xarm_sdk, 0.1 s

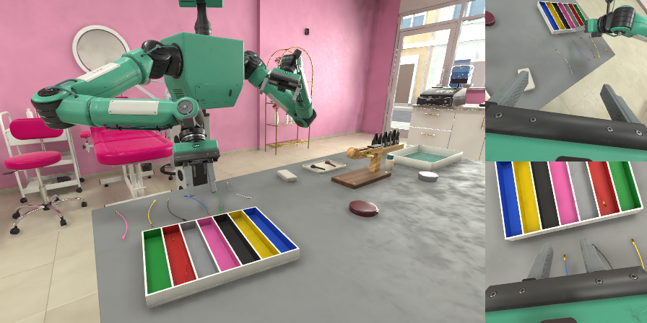R 590 -386 74, 53 -20 -83, -37 -93 -1, 42. L 462 36 283, 31 -76 -58, -79 -54 30, 110. Camera 1074 -680 313, -72 63 -29, 66 75 -2
right.set_servo_cartesian([589.6, -386.1, 74.2, -179.3, -34.2, -21.9])
right.set_gripper_position(322)
left.set_servo_cartesian([461.7, 36.1, 282.7, 152.9, -49.5, -34.1])
left.set_gripper_position(850)

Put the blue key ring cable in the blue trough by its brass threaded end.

right.set_servo_cartesian([580.0, -363.7, 48.1, -179.1, -33.6, -25.0])
left.set_servo_cartesian([461.6, 35.9, 282.7, 152.9, -49.6, -34.1])
